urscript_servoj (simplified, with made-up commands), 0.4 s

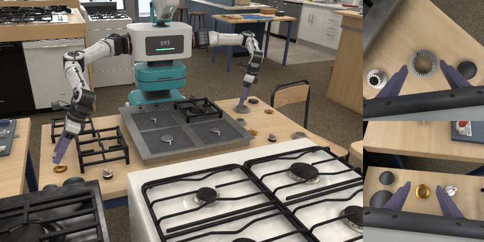R joints 86 47 -97 55 63 -87 -76, 566 -563 870, -2 -50 -86, -100 4 0, 71. L joints 115 99 -122 121 92 -88 71, 278 414 857, -12 -13 -98, -74 67 0, 90. Torso joints 337. Base. Camera 1679 -459 1529, -84 30 -45, 33 94 2
right: servoj([1.4964, 0.8229, -1.6861, 0.9636, 1.1080, -1.5098, -1.3333])
right: rq_move(114)
left: servoj([2.0039, 1.7193, -2.1375, 2.1145, 1.6117, -1.5428, 1.2465])
left: rq_move(76)
set_torso([0.337])
set_base([0.000, 0.000, 0.0000])

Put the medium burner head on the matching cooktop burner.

left: servoj([1.9582, 1.6957, -2.1773, 2.0929, 1.5849, -1.4603, 1.2389])
